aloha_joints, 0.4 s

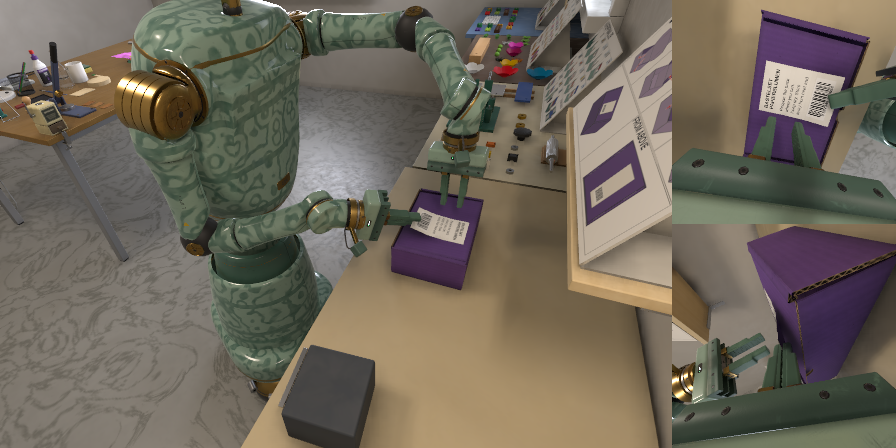R joints 3 0 -21 118 27 -40 89, 511 -29 829, 83 51 -23, -26 0 -96, 0. L joints 107 10 -109 72 126 -82 -7, 579 20 863, 3 -9 -100, -100 0 -3, 24. Torso joints 243. Base. Camera 668 -688 1360, -37 69 -63, 90 42 -7
[1.874, 0.166, -1.897, 1.250, 2.193, -1.440, -0.121, 0.22, 0.055, 0.003, -0.372, 2.056, 0.465, -0.696, 1.553, 0.00, 0.243, 0.000, 0.000, 0.000]

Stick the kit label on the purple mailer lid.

[1.818, 0.028, -1.880, 1.071, 2.192, -1.453, -0.142, 0.22, 0.055, 0.005, -0.373, 2.052, 0.465, -0.690, 1.551, 0.00, 0.243, 0.000, 0.000, 0.000]
